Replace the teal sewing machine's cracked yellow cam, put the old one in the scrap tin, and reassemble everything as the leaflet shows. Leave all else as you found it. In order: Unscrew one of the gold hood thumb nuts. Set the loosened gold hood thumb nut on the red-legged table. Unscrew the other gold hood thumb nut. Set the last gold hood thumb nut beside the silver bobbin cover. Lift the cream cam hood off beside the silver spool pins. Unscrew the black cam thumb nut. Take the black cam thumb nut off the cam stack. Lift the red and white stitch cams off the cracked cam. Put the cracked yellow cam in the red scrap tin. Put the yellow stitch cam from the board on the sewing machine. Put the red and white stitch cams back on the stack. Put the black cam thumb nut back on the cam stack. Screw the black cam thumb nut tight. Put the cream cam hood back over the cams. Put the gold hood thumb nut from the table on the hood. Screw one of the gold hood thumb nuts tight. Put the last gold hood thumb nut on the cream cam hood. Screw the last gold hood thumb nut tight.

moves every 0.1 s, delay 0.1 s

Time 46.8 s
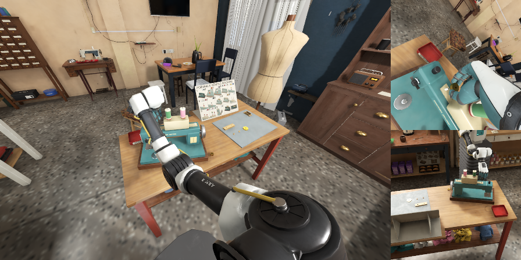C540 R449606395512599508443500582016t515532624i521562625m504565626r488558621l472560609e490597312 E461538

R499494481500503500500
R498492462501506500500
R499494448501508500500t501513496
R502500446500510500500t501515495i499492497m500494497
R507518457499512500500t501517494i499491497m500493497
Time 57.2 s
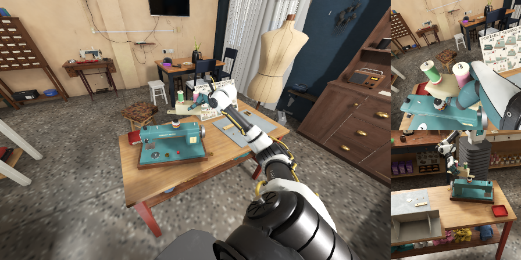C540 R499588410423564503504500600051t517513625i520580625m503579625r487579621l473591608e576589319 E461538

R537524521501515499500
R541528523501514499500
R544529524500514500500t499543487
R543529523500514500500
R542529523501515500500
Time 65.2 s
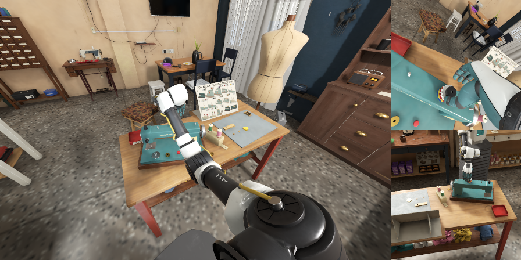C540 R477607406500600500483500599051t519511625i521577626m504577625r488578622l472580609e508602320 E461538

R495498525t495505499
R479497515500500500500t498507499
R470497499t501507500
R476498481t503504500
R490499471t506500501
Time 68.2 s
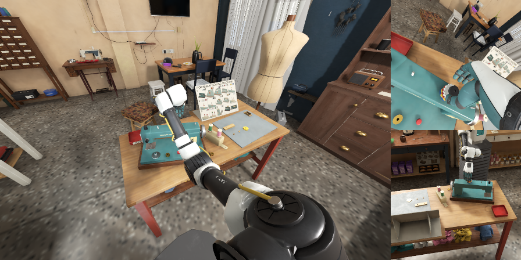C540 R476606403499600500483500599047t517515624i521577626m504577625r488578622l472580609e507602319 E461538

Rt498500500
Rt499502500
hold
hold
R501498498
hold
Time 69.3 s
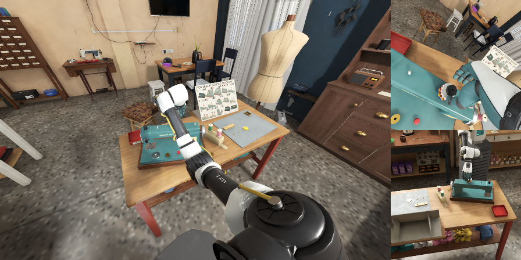C540 R478607405500600499483501599048t516514625i521577626m504577625r488578622l472580609e508602320 E461538

R495498526t499504500
R479498515t501505500
R470497499t502505500
R476498481t504503500
R490498471t505498500
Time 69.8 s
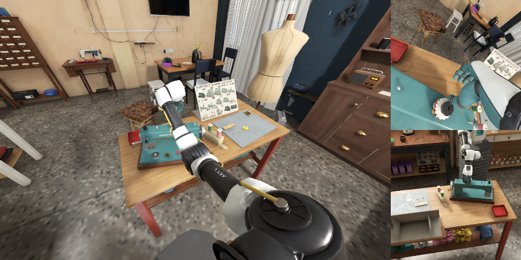C540 R471606411500600500483500599039t513523624i521577626m504577625r488578622l472580609e503595321 E461538

R508499473t504494500
R521499483t500493500
R526499499t498494500
R524499512t495495500
R511499523t493500500
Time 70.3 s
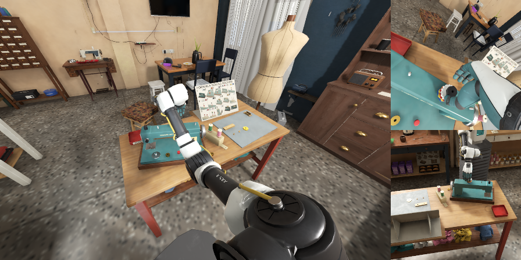C540 R479607407500600500483500599052t519510624i521577626m504577625r488578622l472580609e510601321 E461538

R495498525t494505500
R479498514t498507500
R470497498
R476498481t503503500
R489498471t507498501
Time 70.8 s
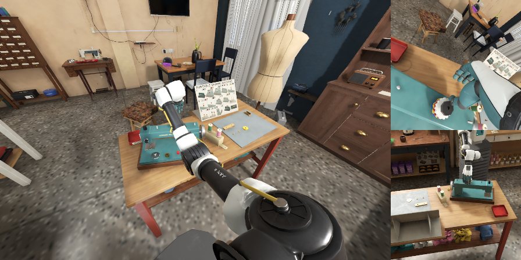C540 R472606412500600500483500599041t509521623i521577626m504577625r488578622l472580609e504594323 E461538

R508500473t506493502
R521500482t502489502
R527500497t498490501
R525500511t495492500
R510500522t495499500
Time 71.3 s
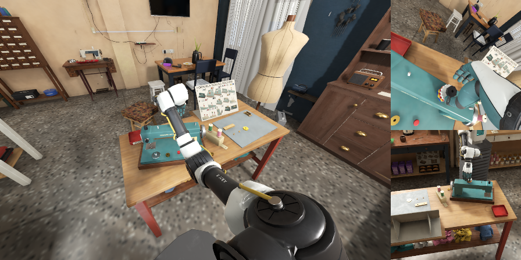C540 R479606407500600500483500599050t517512625i521577626m504577625r488578622l472580609e510601321 E461538

R494499524t497502500
R478498513t499504500
R471497497t501504499
R476497481t503502499
R491498471t504497500
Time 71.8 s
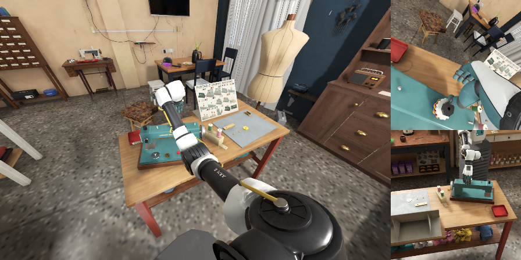C540 R472606412500600499483501599042t513520624i521577626m504577625r488578622l472580609e504594323 E461538

R510499474
R520499482i500499499m500499500r500499499l500499500
R516497485
R506495485t498501500r500499500
R499495488
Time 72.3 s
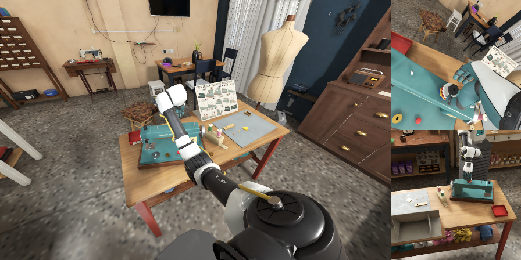C540 R476606401500600500483500599045t516516624i521576625m504576625r488577621l472579609e507603318 E461538

Rt499501500
Ri500500501
hold
hold
hold
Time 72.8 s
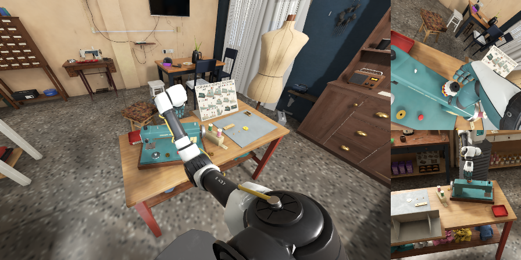C540 R476606400500600500483500599044t515517624i521576626m504576625r488577622l472579609e507603318 E461538

hold
R499498499
hold
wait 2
R500498499t500503500i500498500r500498500l500497500
R500498500500500499500t500509499i500495499m500498500r500494500l500493500
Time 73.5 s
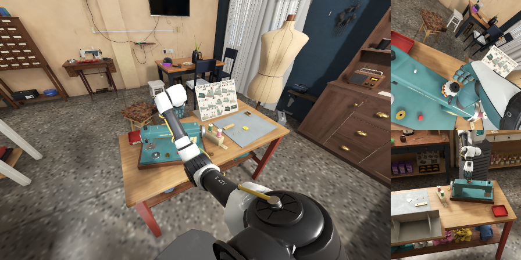C540 R475606400500600500483500599043t515517624i521576626m504576625r488576622l472578609e507603318 E461538

R500499499t500510500i500489500m500490500r500489500l500490500
Rt500511500i500488500m500488500r500488500l500488500
Rt500508500i500494500m500489500r500494500l500495500
Rt500499500i500498500m500495500r500496500l500496500
Rt500503499i500496499m500500499r500495500l500495500
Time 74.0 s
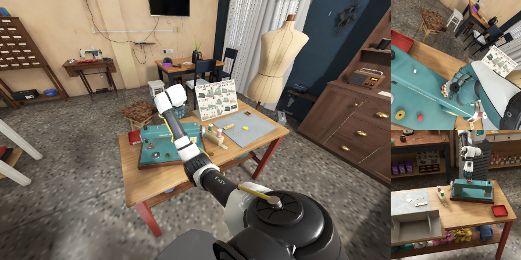C540 R475606401500600500483501599023t515527625i521565626m504565626r488564622l472566609e507603318 E461538

R500499499t501512497i499491498m500498499
Rt501515496m500497499
R500497499
R500492498t501514496i500490497m501495498r500499500l500499500
R501485499
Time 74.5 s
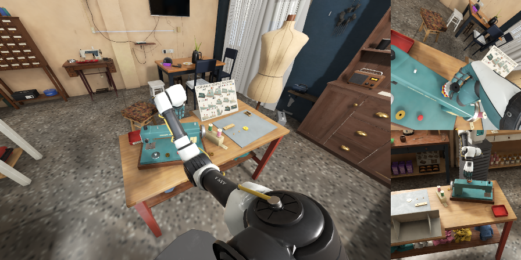C540 R475606401501600499483501599021t515529624i521564626m504566626r488559622l472561609e507603318 E461538

R500480499
R500479499
R499486498
R500493498
hold
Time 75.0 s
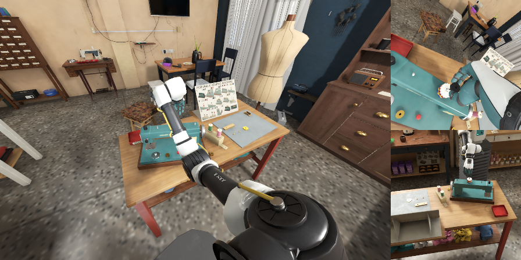C540 R475598401501600500483501599020t514529624i522563625m504566625r488559622l472561609e505599320 E461538

hold
hold
R485502496
R471508493
R463517492501500500500t503515496m500494498
R465524492t503514497
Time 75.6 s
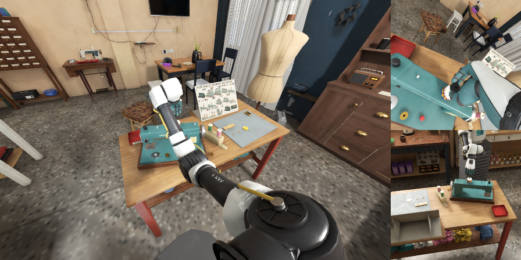C540 R470600400500600499483501599020t514529624i522563625m504566625r488559622l472561609e500599318 E461538

R475525494
R485521496m500495498
R492516497
R495512497
R497510498
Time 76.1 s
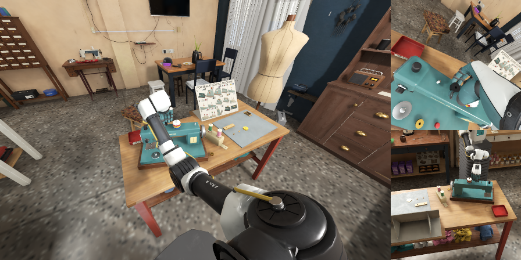C540 R458612398501600500483500599020t515529624i522563625m504565625r488558622l472561609e495602311 E461538

R499509498
R500505499
hold
R500499499500500501500t502515495
Rt502514496
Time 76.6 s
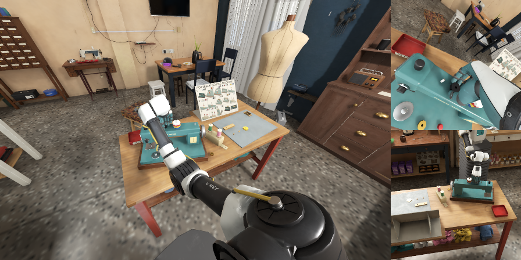C540 R458616398500600500483500599020t515529624i522563625m504565625r488558622l472561609e495604311 E461538

hold
Rt501507498i499496499m500498499
Rt500500501i500499500m500499500
Rt500498500i500502500m500502500r500502500l500502500
Rt500496500i500504500m500504500r500505500l500505500
Rt500495500i500507500m500506500r500510500l499511500
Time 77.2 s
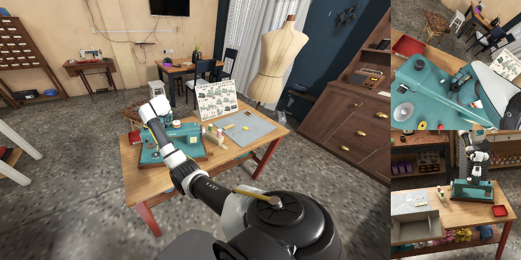C540 R458616398500600500483500599022t515527625i522564626m504566625r488559622l472561609e495604311 E461538

R500499498t500495500i500507500r500511500l500510500
Rt500496500i500506500m500501500
Ri499504500r500503500l501503500
R501489499t500486499i499514499m500510500r500511500l501512500
R505471499t500484499i499515499r500511500
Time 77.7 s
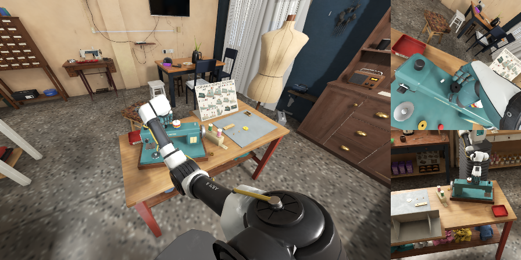C540 R458616398500600500483500599034t515522624i521572625m504571625r488571622l472573609e495603311 E461538

R516457502t500490500i500509500
R531458504t500499500i500500501
R539474505t500503501
R538492505i500497500
R526503502
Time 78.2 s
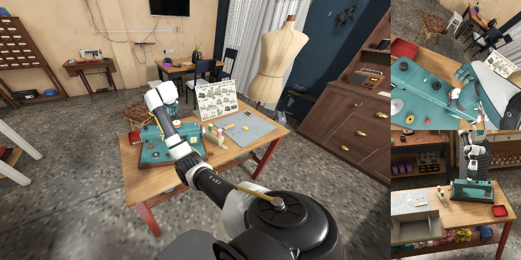C540 R469601400500600501484499599056t515511624i521583626m504581625r488582622l473584609e501600317 E461538

R512502500
hold
hold
hold
R500507499500500499500
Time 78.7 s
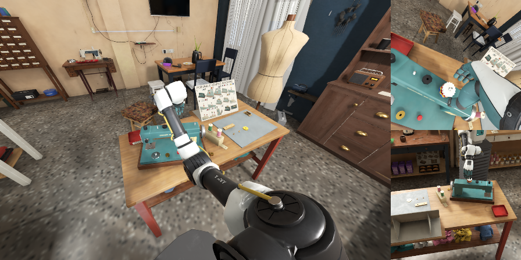C540 R475602400500600500483500599054t515512625i521581625m504581625r488582622l473584609e506602319 E461538

R500516499
R500518499
R500514499
R500511499
R500510498t500506500i500494500m500494500r500494500l500495500
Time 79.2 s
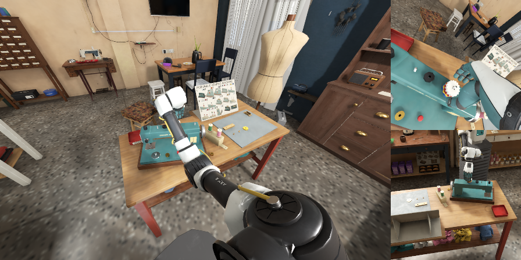C540 R475609401500600500483500599054t515512625i521581625m504581625r488582622l473584609e508605316 E461538

R500505498t500512500i500488500m500488500r500488500l500489500
R500501499l500489500
Rt500505499i500498500m500499500r500494500l500494500
Rt501511497i500496499m500499499l500498500
R500499498t501519495i500492498m500497498
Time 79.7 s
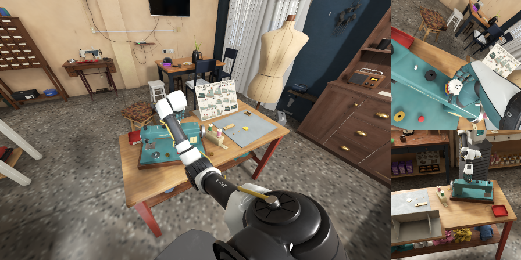C540 R475612401500600500483500599038t515520625i521573626m504574625r488570622l473572609e508606316 E461538

Rt501519495i500490497m500495498
Rt501520496i500488498m501493499r500497500l500498500
R499497499
R499489499l500498500
R500481499t501520495m500493498
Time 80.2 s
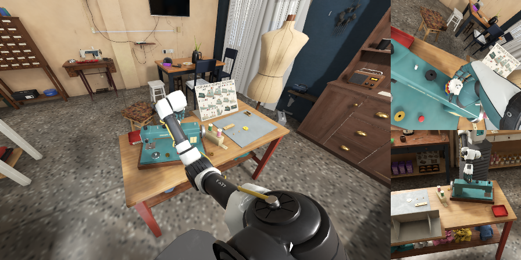C540 R475611401501600500483500599035t515522624i521572626m504573626r488568622l472570609e508606316 E461538

R500474499
R500473499
R499481498
R500491498
hold
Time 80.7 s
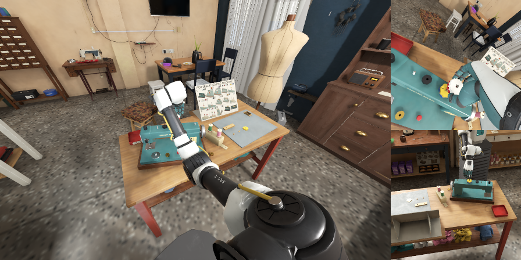C540 R475602401500600500483500599035t515522624i521572626m504573625r488567622l472570609e506601319 E461538

hold
R497498498
R482497495
R466499492
R460509491t503519495i499488497
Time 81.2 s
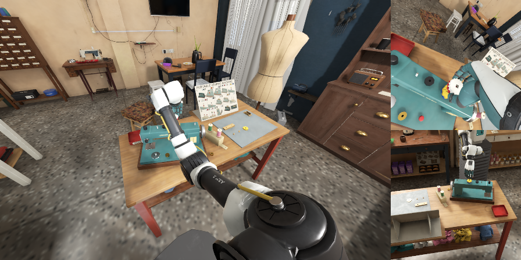C540 R469602399500600500483500599035t515522624i521572626m504573625r488567622l472570609e500600317 E461538

R466519492
R479520494
R490515496
R496512498
R498511498
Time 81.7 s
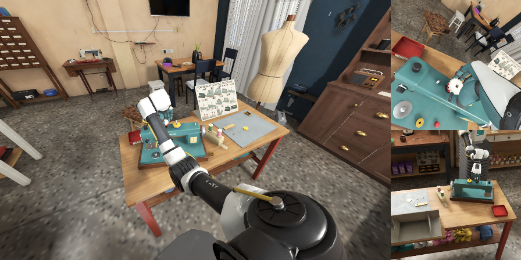C540 R459610398501600500483500599035t516522624i521573625m504573625r488567622l472570609e495601312 E461538

R499506498
R499501498
hold
hold
Rt500519495
Rt500510498i500494499m500497499
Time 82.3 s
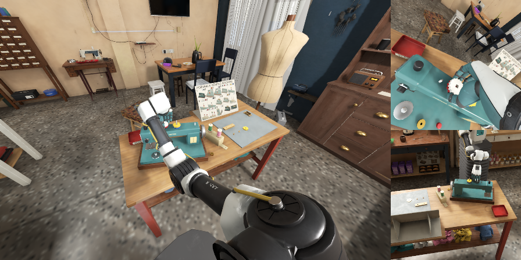C540 R458613397500600500483500599035t516522624i521572625m504573625r488567622l472570609e495603311 E461538

Rt501500500i500499500m500499500
Rt500498500i500502500m500502500r500502500l500502500
Rt500496500i500504500m500504500r500505500l500505500
Rt500496500i500505500m500505500r500506500l500506500
Ri500503500m500503500r500504500
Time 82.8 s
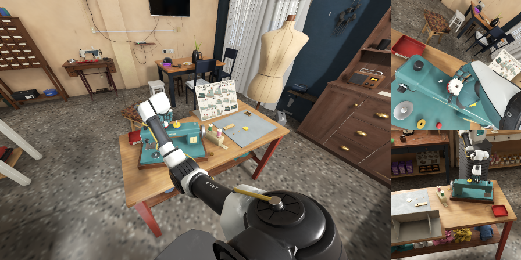C540 R458613397500600500483500599042t516519624i521576625m504576625r488571622l472573609e495603311 E461538

Rt500497500m500501500r500507500l500506500
Rt499499500
R502490499t499496500i500504500m500503500r500508500l500507500
R506475500
R517468502i500503500
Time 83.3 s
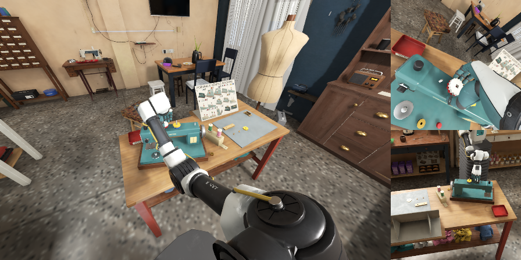C540 R459612397501600500483500599048t515515624i521578625m504579625r488579622l472581610e495602311 E461538

R533472504
R539484506
R534495505
R522501502
R509501500
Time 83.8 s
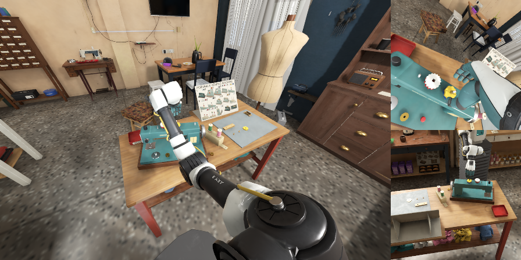C540 R473603400500600500483500599053t515513624i521581625m504581625r488582622l472584610e504601318 E461538

hold
hold
R500498498
R501500498
R501509499
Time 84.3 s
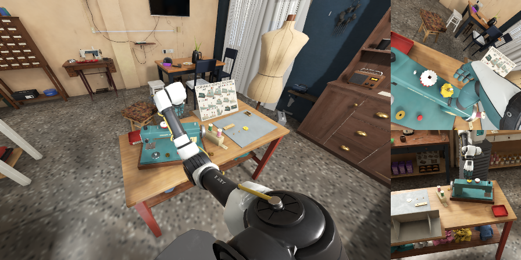C540 R475603400500600500483500599053t515513624i521581625m504581625r488582622l472584610e506602318 E461538

R501518499
R501520499
R500516499
R500512498
R500509498t500507500i500494500m500494500r500494500l500495500
